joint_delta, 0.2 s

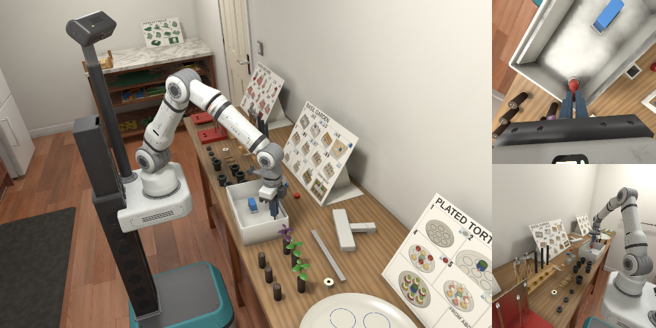R joints 50 31 97 0 51 -1, 419 -423 99, 0 0 -100, 75 66 0, 5. Torso joints 511. Base. Camera 87 -1404 920, 21 83 -51, 95 -30 -10

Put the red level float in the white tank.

R500502500500498500496 B500500500
